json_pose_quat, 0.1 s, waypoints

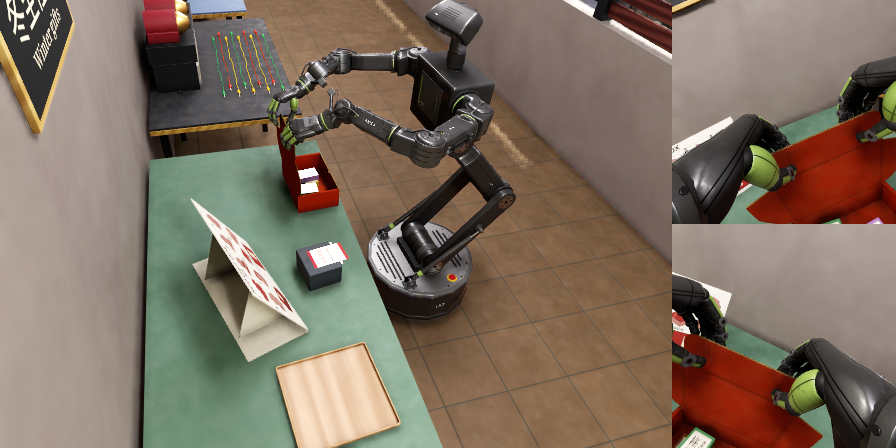R 641 -60 274, 31 32 -89, 94 0 33, 23, tips 15 28 124, 21 65 125, 4 66 125, -13 65 121, -27 67 110. L 636 66 277, 32 -34 -89, -94 0 -34, 22, tips 15 -28 124, 21 -65 125, 4 -65 125, -12 -66 121, -27 -67 109. Base. Camera 952 1419 1198, -25 -69 -68, -95 31 3
{"right": {"position": [0.641, -0.060, 0.274], "rotation": [0.005, 0.668, 0.707, 0.231], "gripper": 0.023, "thumb": [0.015, 0.028, 0.124], "index": [0.021, 0.065, 0.125], "middle": [0.004, 0.066, 0.125], "ring": [-0.013, 0.065, 0.121], "little": [-0.027, 0.067, 0.110]}, "left": {"position": [0.636, 0.066, 0.277], "rotation": [0.001, 0.665, -0.707, 0.240], "gripper": 0.022, "thumb": [0.015, -0.028, 0.124], "index": [0.021, -0.065, 0.125], "middle": [0.004, -0.065, 0.125], "ring": [-0.012, -0.066, 0.121], "little": [-0.027, -0.067, 0.109]}, "base": [0.000, 0.000, 0.000]}

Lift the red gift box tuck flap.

{"right": {"position": [0.641, -0.060, 0.273], "rotation": [0.006, 0.672, 0.703, 0.232], "gripper": 0.018, "thumb": [0.015, 0.030, 0.124], "index": [0.021, 0.061, 0.125], "middle": [0.004, 0.063, 0.125], "ring": [-0.013, 0.061, 0.121], "little": [-0.027, 0.063, 0.110]}, "left": {"position": [0.636, 0.067, 0.275], "gripper": 0.017, "thumb": [0.015, -0.031, 0.124], "index": [0.021, -0.062, 0.125], "middle": [0.004, -0.061, 0.125], "ring": [-0.012, -0.063, 0.121], "little": [-0.027, -0.063, 0.109]}}
